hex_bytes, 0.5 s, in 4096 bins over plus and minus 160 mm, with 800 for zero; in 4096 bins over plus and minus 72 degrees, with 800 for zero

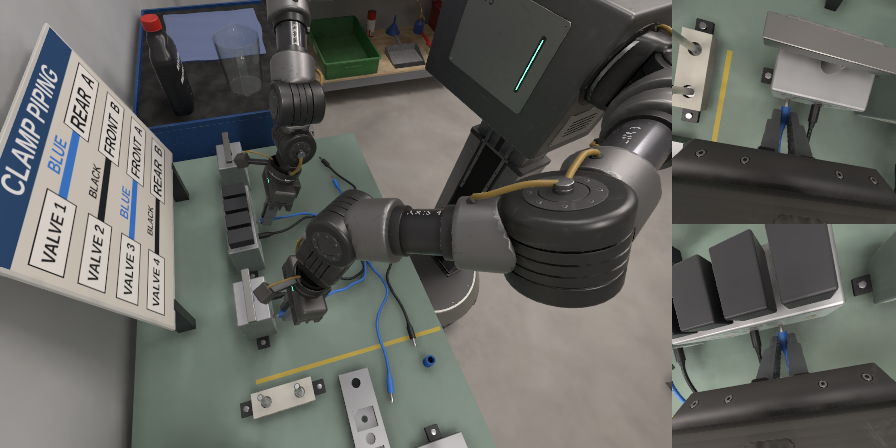R -137 630 438, -34 91 -23, -27 14 95, 11. L -72 630 216, -36 93 -10, -28 0 96, 11. Camera 680, 3 83 56, 100 -4 0

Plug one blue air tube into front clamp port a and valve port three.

884807834800800800FF38877FD841803809802FFF
